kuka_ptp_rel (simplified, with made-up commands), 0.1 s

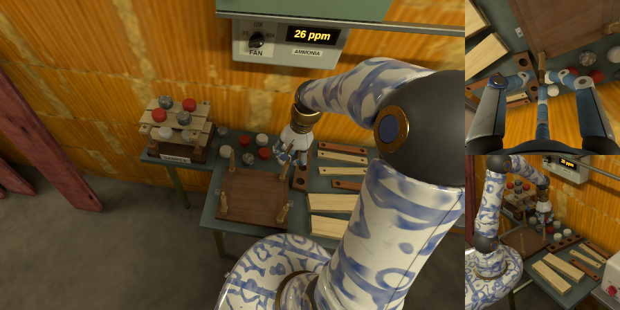R joints -18 16 0 115 -1 47 -27, 445 118 977, 3 -1 -100, 70 72 2, 25, tips 0 -22 146, 17 11 146, -16 10 146. Torso joints 543. Base. Head 18 55. Camera 9 173 1556, 55 17 -82, 30 -95 0

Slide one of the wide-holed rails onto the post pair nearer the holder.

PTP_REL {A1 0.26, A2 -1.07, A3 -0.33, A4 -0.83, A5 0.10, A6 1.83, A7 0.63}
GRIP(58.4)
SET_thumb({thumb_x 0.0, thumb_y -5.1, thumb_z -1.0})
SET_index({index_x 4.1, index_y 3.0, index_z 0.0})
SET_middle({middle_x -4.1, middle_y 1.9, middle_z -0.1})
